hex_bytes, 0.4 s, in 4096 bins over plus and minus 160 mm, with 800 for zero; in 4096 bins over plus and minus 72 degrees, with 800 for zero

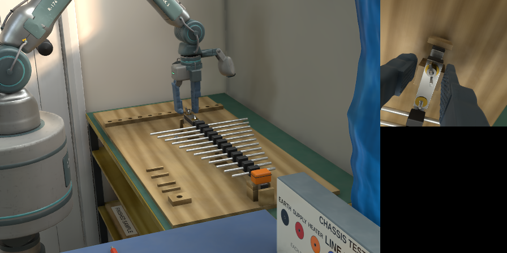R -19 613 1914, 0 100 0, 93 0 37, 37. Base. Camera 707, -2 33 94, 100 5 0

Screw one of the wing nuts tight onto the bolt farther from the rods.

8947BB7FB8007FA2EB970800800800
